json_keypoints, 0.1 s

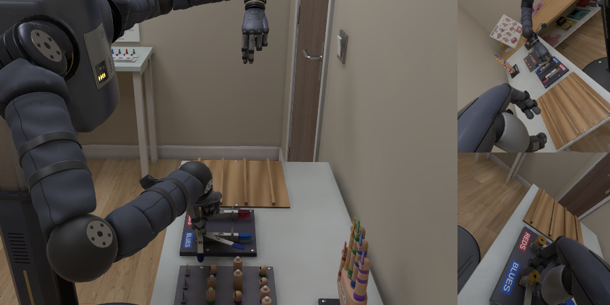R 323 -55 45, 0 1 -100, 4 100 1, 7, tips 0 37 121, 24 53 124, 3 64 126, -10 43 56, -22 42 51. L 427 401 335, 0 0 -100, 0 100 0, 30, tips 15 -24 124, 24 -69 125, 7 -69 125, -10 -40 66, -21 -39 60. Camera 449 -951 699, -5 89 -45, 100 6 0
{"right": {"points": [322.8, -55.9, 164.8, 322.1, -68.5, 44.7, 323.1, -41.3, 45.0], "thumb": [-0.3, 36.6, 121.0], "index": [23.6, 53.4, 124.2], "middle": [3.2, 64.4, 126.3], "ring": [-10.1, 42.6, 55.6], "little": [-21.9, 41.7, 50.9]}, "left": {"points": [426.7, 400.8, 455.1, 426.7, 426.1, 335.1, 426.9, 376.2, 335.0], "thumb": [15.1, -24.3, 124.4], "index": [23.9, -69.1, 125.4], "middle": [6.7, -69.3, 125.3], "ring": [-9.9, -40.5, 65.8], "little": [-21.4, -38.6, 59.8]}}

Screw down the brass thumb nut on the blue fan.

{"right": {"points": [328.4, -56.5, 164.6, 328.5, -66.2, 44.6, 329.5, -46.2, 44.6], "thumb": [-0.3, 35.6, 120.9], "index": [23.6, 54.4, 124.2], "middle": [4.2, 64.4, 126.3], "ring": [-10.6, 42.0, 55.9], "little": [-21.3, 41.0, 51.2]}, "left": {"points": [428.3, 400.7, 454.5, 428.0, 425.9, 334.6, 428.3, 376.3, 334.4], "thumb": [15.3, -24.4, 124.4], "middle": [6.7, -69.4, 125.3], "ring": [-10.0, -40.5, 65.5], "little": [-21.1, -38.6, 59.9]}}
